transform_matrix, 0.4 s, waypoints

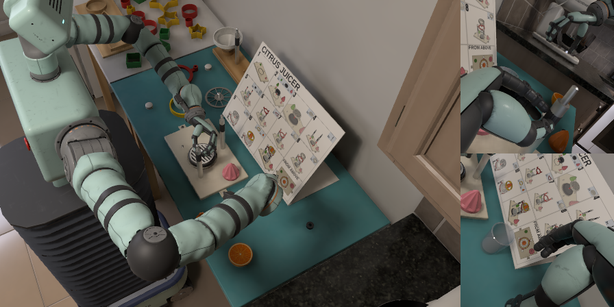R 393 -397 992, 0 1 -100, 76 65 0, 65, tips 12 0 104, 17 78 106, 4 78 105. L 330 -139 928, -69 -69 -22, -71 70 -1, 9, tips 12 -30 103, 18 -51 105, 4 -51 104. Base. Camera 33 -878 1999, 28 52 -81, 88 -48 -1
right matrix: -0.649 0.761 -0.003 0.393 0.761 0.649 0.007 -0.397 0.007 0.002 -1.000 0.992; gripper: 0.065; thumb: 0.012 0.000 0.104; index: 0.017 0.078 0.106; middle: 0.004 0.078 0.105
left matrix: -0.160 -0.710 -0.686 0.330 -0.154 0.704 -0.693 -0.139 0.975 -0.005 -0.222 0.928; gripper: 0.009; thumb: 0.012 -0.030 0.103; index: 0.018 -0.051 0.105; middle: 0.004 -0.051 0.104
base: 0.000 0.000 0.000

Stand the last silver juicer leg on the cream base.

right matrix: -0.649 0.761 -0.003 0.392 0.761 0.649 0.006 -0.398 0.006 0.001 -1.000 0.992; thumb: 0.013 0.000 0.104; middle: 0.004 0.079 0.106
left matrix: -0.160 -0.710 -0.686 0.329 -0.153 0.704 -0.694 -0.140 0.975 -0.006 -0.221 0.928; gripper: 0.029; thumb: 0.013 -0.017 0.104; index: 0.018 -0.060 0.105; middle: 0.003 -0.059 0.106
